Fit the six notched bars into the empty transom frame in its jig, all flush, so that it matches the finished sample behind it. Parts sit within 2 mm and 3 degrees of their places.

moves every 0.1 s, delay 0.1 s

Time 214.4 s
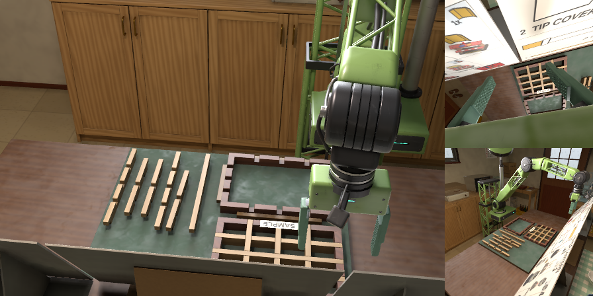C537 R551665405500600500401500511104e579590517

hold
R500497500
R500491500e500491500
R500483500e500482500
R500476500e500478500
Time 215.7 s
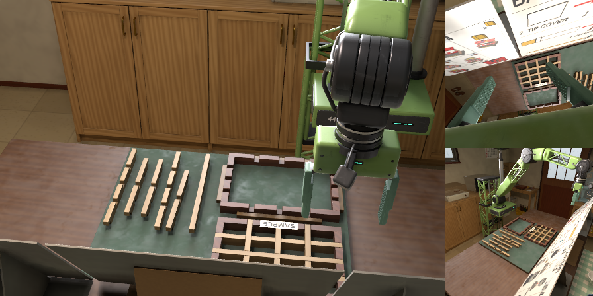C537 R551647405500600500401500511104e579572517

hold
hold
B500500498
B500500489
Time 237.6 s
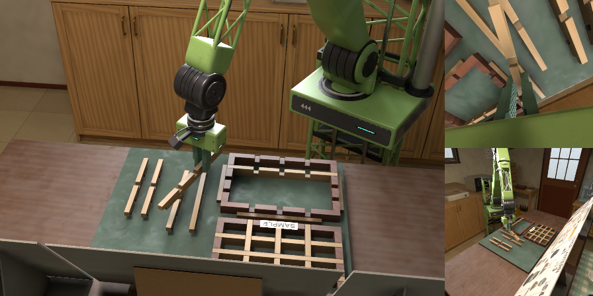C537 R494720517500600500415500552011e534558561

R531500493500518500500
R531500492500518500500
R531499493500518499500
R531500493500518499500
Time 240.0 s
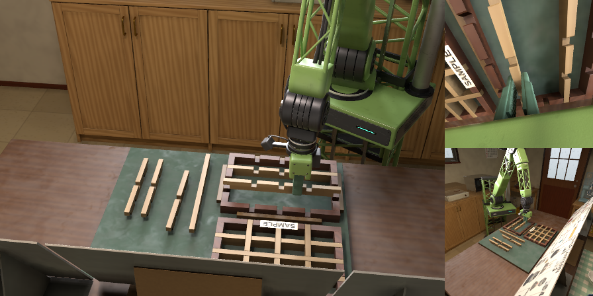C537 R549726504500600500510500599011e565556544

R500506499
R500507500
R500508500
R500510500
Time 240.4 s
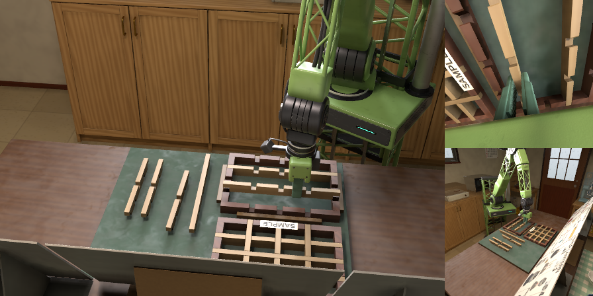C537 R549729504500600500510500599011e564557542

R500510500
R500509500
R500508500
R500507500
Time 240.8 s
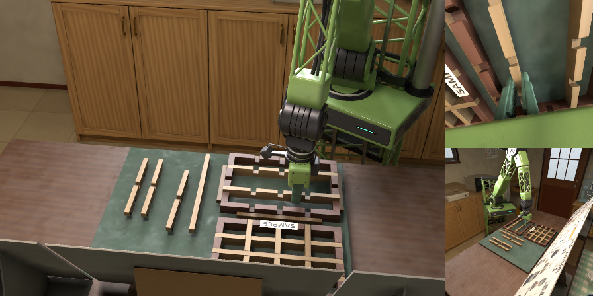C537 R549733504500600500510500599011e562560539

R500504500
hold
R500501500501500500500
hold
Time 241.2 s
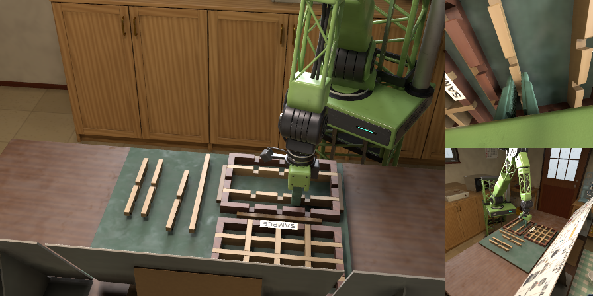C537 R549734504500600500510500599011e562561537

hold
R500501500500500500513
hold
hold
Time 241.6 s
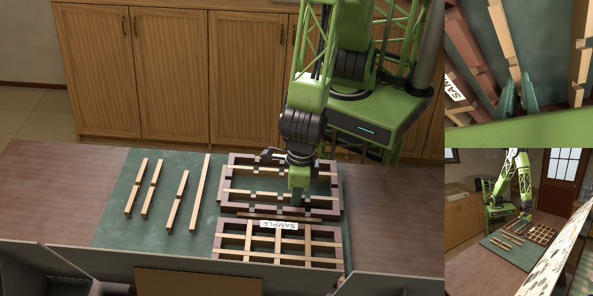C537 R549734504500600500510500599014e562561537

hold
R500499500
R500494500
R499487500
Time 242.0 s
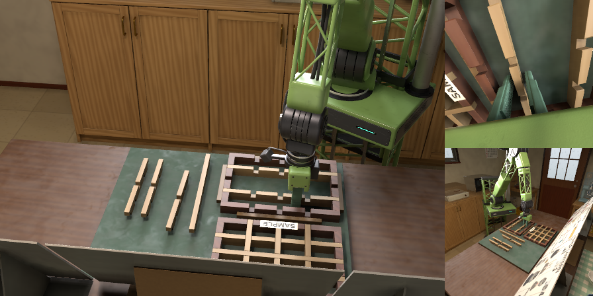C537 R549734504500600501510499599024e562561537

R498480500
R497476500500498500503
R491476499500494500500
R484479498500491500500
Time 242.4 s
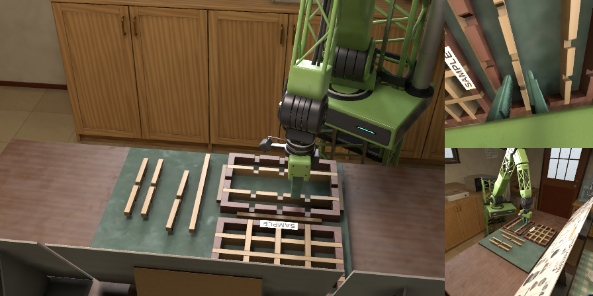C537 R548725504500600500508500600027e564556544

R477487498500487500500
R472493497500483500500
R469497497500481500500
R469499497500481500500
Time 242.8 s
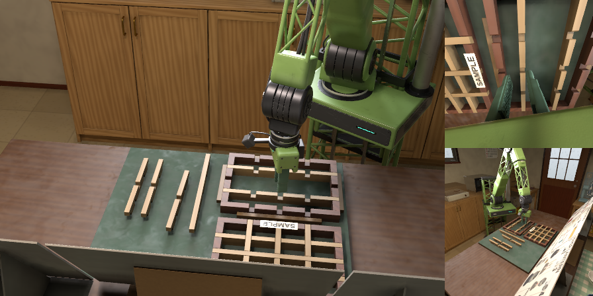C537 R537720503500600500486500599027e561554550

R470500498500481500500
R469500497500481500500
R469500497500481500500
R469501497500482501500
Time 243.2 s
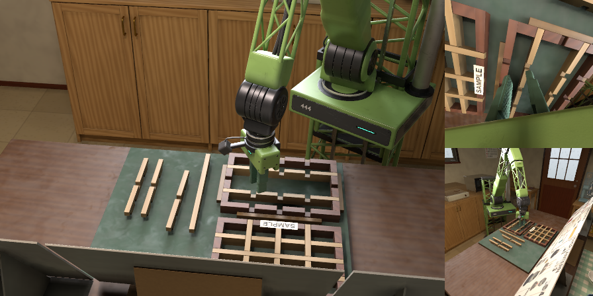C537 R524720501501600500458500591027e553556550

R469501498500482501500
R469500497500481500500
R469500497500481500500
R469500497500481500500
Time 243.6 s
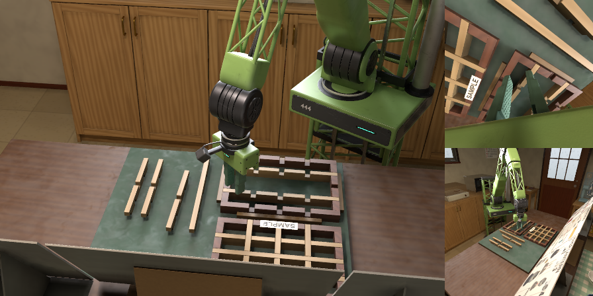C537 R510720500500600500434500575027e545558550

R469500497499482500500
R469500497499482500500
R469500498500481501500
R469500497500481501500
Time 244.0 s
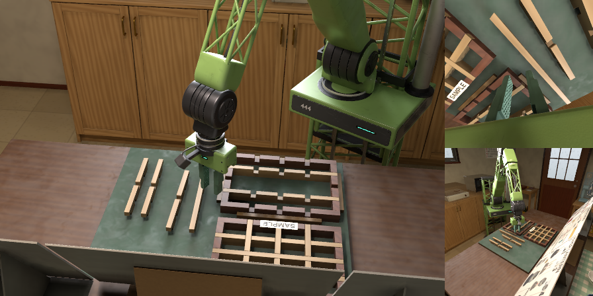C537 R496720499501600500415501553027e537561551

R469501497500482500500
R470500497500482500500
R474504498500484500500
R479508499500487500500
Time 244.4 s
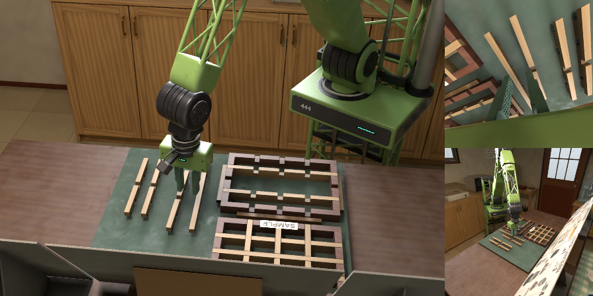C537 R483720497501600500404500528027e530565551

R485511498500491501500
R491511499500494501500
R495510499
R497508500500499500500
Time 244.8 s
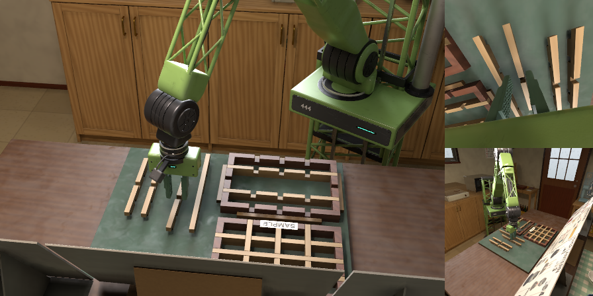C537 R477725497500600500401500515027e524569549

hold
hold
hold
hold
R500507500
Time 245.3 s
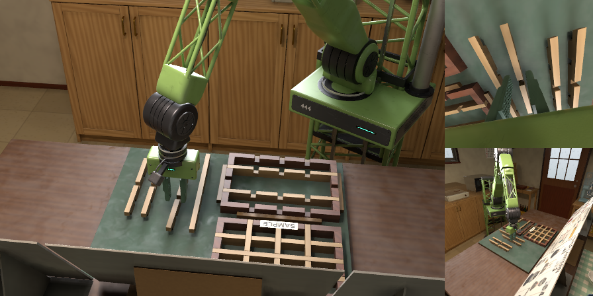C537 R477726497500600500401500515027e523570548

R500514500
R500517499
R501515500
R501511500
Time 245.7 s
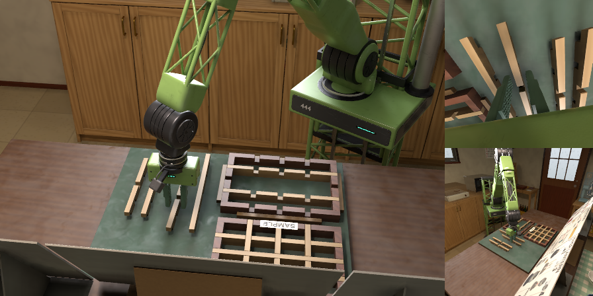C537 R477732497500600500401500515027e521573546

R500507500
hold
hold
R500500501500500500473
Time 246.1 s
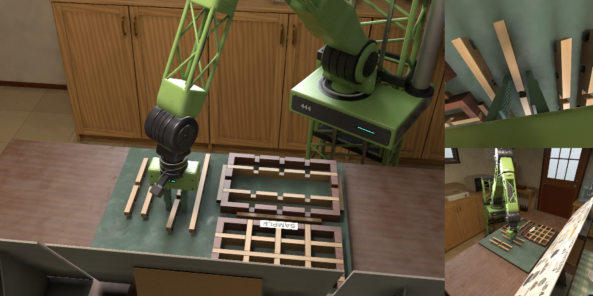C537 R477734497500600500401500515027e520575544

hold
hold
hold
hold
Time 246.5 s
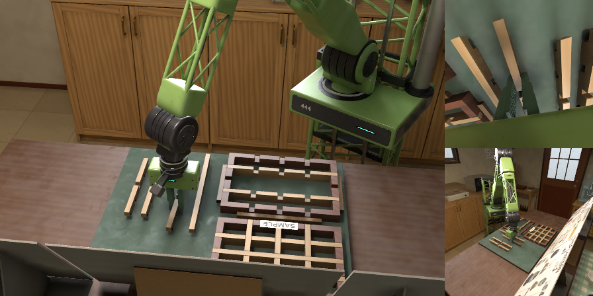C537 R477734497500600500401500515011e520575545

hold
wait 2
R500493500
R500485500
R501476500
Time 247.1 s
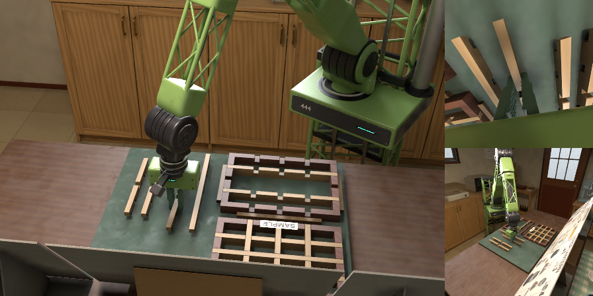C537 R477733497500600500401500515011e520574545

R503472500
R510475501
R518483502
R530491505
